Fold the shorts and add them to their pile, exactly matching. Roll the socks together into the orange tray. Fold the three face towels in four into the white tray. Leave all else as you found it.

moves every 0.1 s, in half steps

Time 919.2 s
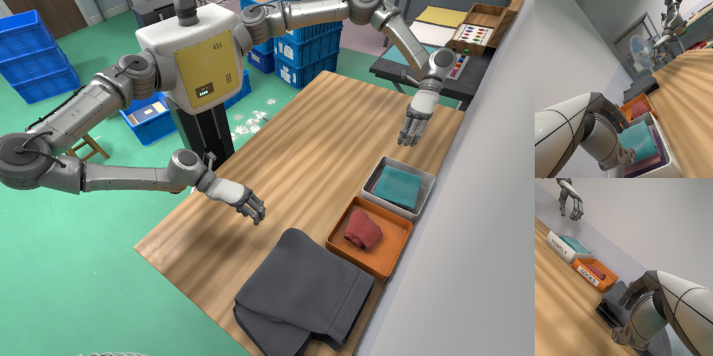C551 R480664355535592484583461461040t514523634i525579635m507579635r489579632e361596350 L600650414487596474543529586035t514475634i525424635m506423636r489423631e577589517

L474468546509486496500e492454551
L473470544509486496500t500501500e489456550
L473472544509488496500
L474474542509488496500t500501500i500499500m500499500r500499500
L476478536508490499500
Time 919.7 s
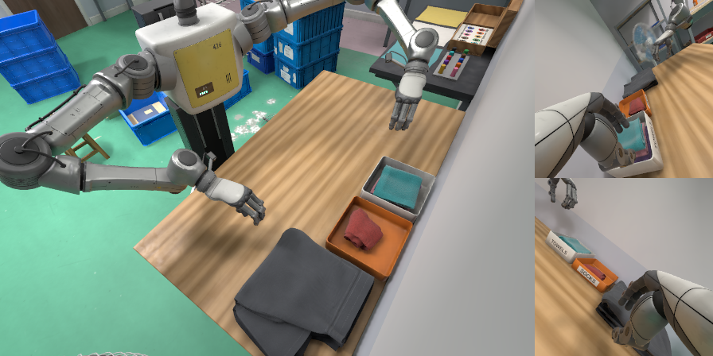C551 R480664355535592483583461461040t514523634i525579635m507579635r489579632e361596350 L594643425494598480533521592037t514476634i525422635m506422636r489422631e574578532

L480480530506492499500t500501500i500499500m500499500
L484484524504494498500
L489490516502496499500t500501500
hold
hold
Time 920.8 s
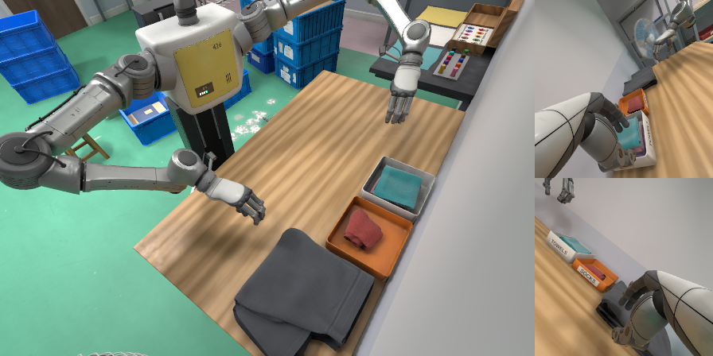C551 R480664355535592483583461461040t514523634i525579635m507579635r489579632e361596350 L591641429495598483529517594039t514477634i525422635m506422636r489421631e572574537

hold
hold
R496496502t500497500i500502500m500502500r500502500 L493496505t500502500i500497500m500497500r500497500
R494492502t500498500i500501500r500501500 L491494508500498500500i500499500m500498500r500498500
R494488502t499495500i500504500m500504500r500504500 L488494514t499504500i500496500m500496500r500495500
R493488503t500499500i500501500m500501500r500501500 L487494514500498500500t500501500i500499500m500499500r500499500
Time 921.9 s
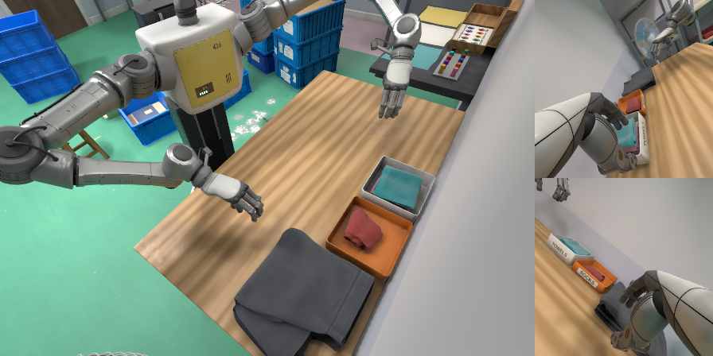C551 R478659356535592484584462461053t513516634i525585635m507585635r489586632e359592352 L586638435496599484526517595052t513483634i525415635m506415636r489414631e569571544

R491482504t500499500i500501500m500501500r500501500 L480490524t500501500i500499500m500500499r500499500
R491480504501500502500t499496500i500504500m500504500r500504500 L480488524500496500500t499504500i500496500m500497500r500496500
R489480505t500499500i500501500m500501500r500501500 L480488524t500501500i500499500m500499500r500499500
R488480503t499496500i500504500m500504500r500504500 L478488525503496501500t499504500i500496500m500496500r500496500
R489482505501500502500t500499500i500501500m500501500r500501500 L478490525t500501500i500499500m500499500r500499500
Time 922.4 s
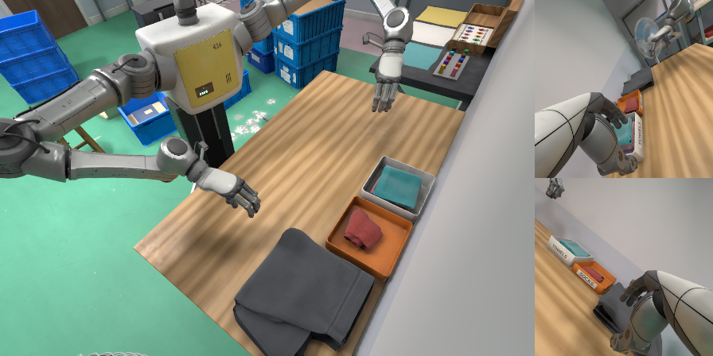C551 R475655356533593485584463460060t512513634i525589635m507589635r488589632e356588353 L582636441496599485523516596058t513486634i525412635m507412635r489411631e566570552

R491482504t499496500i500504500m499504500r500504500 L479490522502496499500t499504500i500496500m500496500r500496500
R491482504t500499500i500501500m499501500r500501500 L481490521t500501500i500499500m500499500r500499500
R491482504t499495500i500504500m500504500r500504500 L481490521500496500500t499504500i500496500m500496500r500496500
R491482504501500502500t500498500i500502500m500502500r500502500 L481490521t500502500i500499500m500499500r500499500
R491484504t499495500i500505500m500505500r500505499 L483490521502498499500t499505500i500496500m500495500r500496500
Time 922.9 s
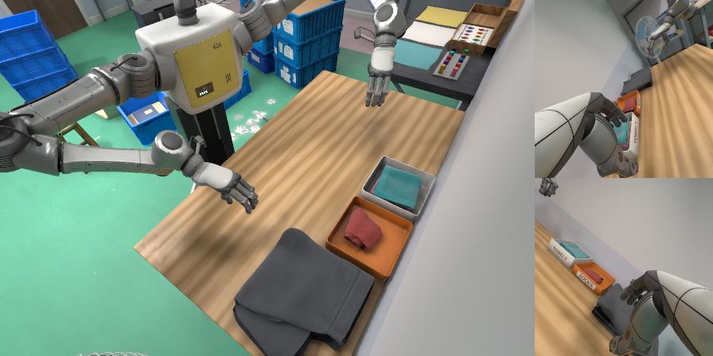C551 R473650357532594485585465460069t512508634i525593635m506593635r488594632e353585355 L577634447497599485520515597066t512491634i525407636m507408635r489406631e563569558

R491486504t500498500i500502500m500502500r500502499 L485490520503498501500t500502500i500498500m500498500r500499500
R492486501t499496500i500504500m500504500r500504500 L486490517t499505500i500495500m500495500r500495500
R493488503t500498500i500502500m500502500r500502500 L487492514500498500500t500502500i500498500m500498500r500498500
R494490502501500502500t499495500i500505500m500505500r500505500 L488494512t499505500i500495500m500495500r500495500
R494492502t499493500i500507500m500507500r500507500 L491496508500498500500t499507500i500493500m500493500r500493500
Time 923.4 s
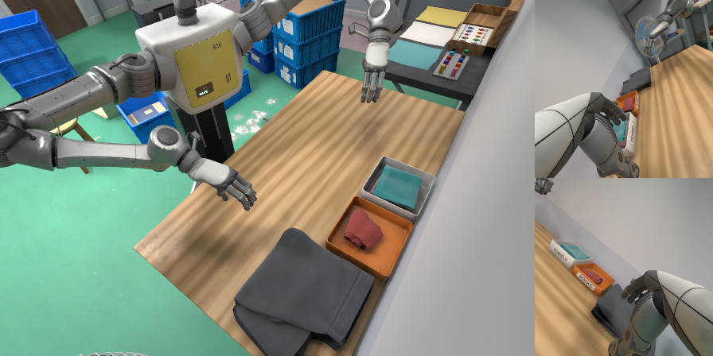C551 R472647358531594485585466460079t511504634i525598636m506598635r488599631e352583356 L574632451498599486518514597077t511496634i525402636m507402635r489402631e560569563

Rt498490499i500510500m500510500r500510500 L493496505t498510500i500490500m500490500r500490500
Lt499508500i500492500m500492500r500492500
hold
Lr500498500
Rm500501500
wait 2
R496498500
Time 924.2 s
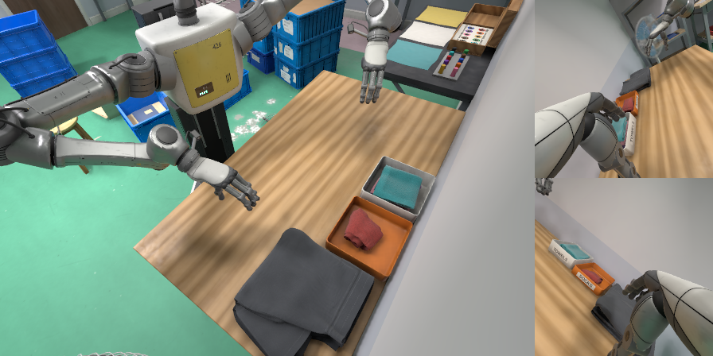C551 R471647358531594486585466460099t509494633i525608636m506609635r488609631e351582356 L573632451498599486518514597098t509506634i525391636m507392636r489391631e560569564

hold
hold
hold
hold
hold
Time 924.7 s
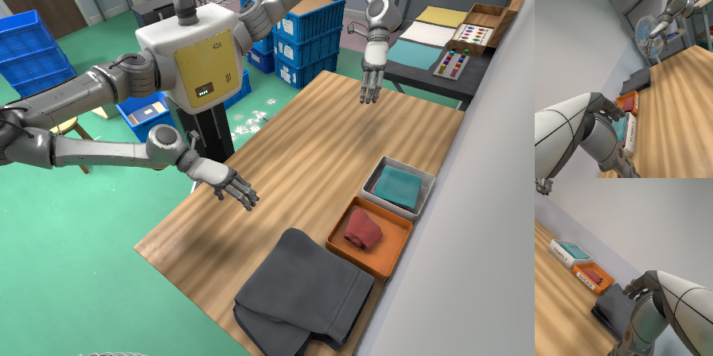C551 R471647358531594486585466460099t509494633i525608636m506609635r488609631e351582357 L573632451498599486518514597098t509506634i525391636m507392636r489391631e560569563

hold
hold
hold
hold
hold
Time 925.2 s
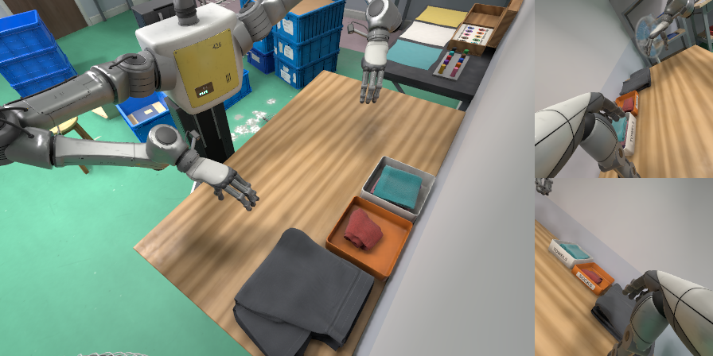C551 R471647358531594486585466460099t509494633i525608636m506609635r488609631e351582357 L573632451498599486518514597098t509506634i525391636m507392636r489391631e560569563

done
